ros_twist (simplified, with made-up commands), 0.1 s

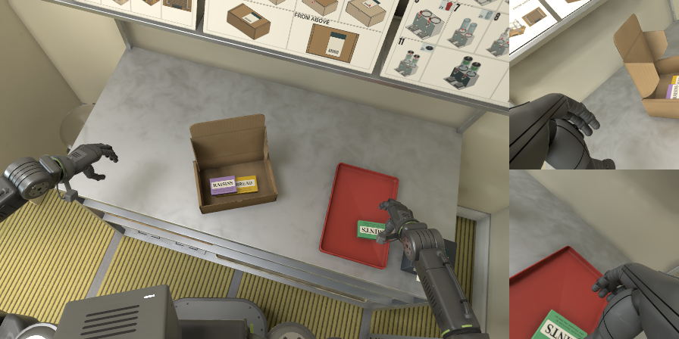R 391 -505 847, 2 12 -99, 99 -16 0, 67, tips 12 -1 105, 18 79 106, 4 79 105, -10 80 102, -23 78 90. L 491 230 952, 7 -23 -97, -87 46 -17, 39, tips 13 -13 104, 18 -65 105, 3 -66 106, -11 -66 103, -23 -68 92. Base. Camera 122 -133 1829, 39 -2 -92, 1 -100 2

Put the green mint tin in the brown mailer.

right_twist: {linear: {x: -0.007, y: -0.007, z: -0.183}, angular: {x: 0.00, y: 0.00, z: 0.00}}
right_gripper: {position: 0.069}
right_thumb: {thumb_x: -0.001, thumb_y: -0.010, thumb_z: 0.000}
right_index: {index_x: 0.000, index_y: 0.000, index_z: 0.000}
right_middle: {middle_x: 0.000, middle_y: 0.000, middle_z: 0.000}
right_ring: {ring_x: 0.000, ring_y: 0.000, ring_z: 0.000}
right_little: {little_x: -0.004, little_y: 0.011, little_z: -0.001}
left_twist: {linear: {x: 0.000, y: 0.000, z: 0.000}, angular: {x: 0.00, y: 0.00, z: 0.00}}
left_gripper: {position: 0.040}
left_thumb: {thumb_x: 0.000, thumb_y: 0.000, thumb_z: 0.000}
left_index: {index_x: 0.000, index_y: 0.000, index_z: 0.000}
left_middle: {middle_x: 0.000, middle_y: 0.000, middle_z: 0.000}
left_ring: {ring_x: 0.000, ring_y: 0.000, ring_z: 0.000}
left_little: {little_x: 0.000, little_y: 0.000, little_z: 0.000}
cmd_vel: {linear: {x: 0.000, y: 0.000}, angular: {z: 0.00}}
